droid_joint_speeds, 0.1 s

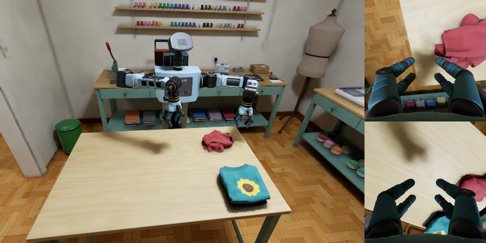R joints 113 25 -96 89 110 -94 -57, 474 -66 211, 0 0 -100, -51 86 0, 40, tips 19 -28 131, 19 28 131, -19 28 131, -19 -28 131. L joints 87 82 -77 112 93 -99 113, 414 376 135, 0 0 -100, -13 -99 0, 40, tips 19 28 131, 19 -28 132, -19 -28 131, -19 28 132. Torso joints 617. Base. Camera 1391 -154 788, -84 13 -53, 13 99 4

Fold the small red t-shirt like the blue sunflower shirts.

[0.00, 0.00, 0.00, 0.00, 0.00, 0.00, 0.00, 0.64, 0.000, 0.000, 0.000, 0.000, 0.000, 0.000, 0.000, 0.000, 0.000, 0.000, 0.000, 0.000, -0.04, -0.05, 0.00, 0.03, -0.08, -0.02, -0.46, 0.64, 0.000, 0.000, 0.000, 0.000, 0.000, 0.000, 0.000, 0.000, 0.000, 0.000, 0.000, 0.000, 0.000, 0.000, 0.000, 0.00]
